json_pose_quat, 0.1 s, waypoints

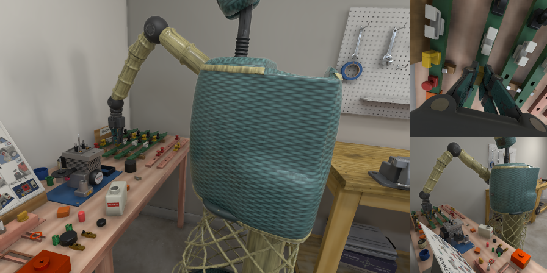R 805 -198 80, 0 -1 -100, -98 -21 0, 12. Base. Camera -151 749 529, 36 -88 -29, -91 -40 7
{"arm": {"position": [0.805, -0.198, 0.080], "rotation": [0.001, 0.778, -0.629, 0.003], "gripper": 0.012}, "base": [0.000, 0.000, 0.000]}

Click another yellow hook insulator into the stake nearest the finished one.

{"arm": {"position": [0.805, -0.199, 0.073], "rotation": [0.002, 0.777, -0.629, 0.004], "gripper": 0.011}, "base": [0.000, 0.000, 0.001]}
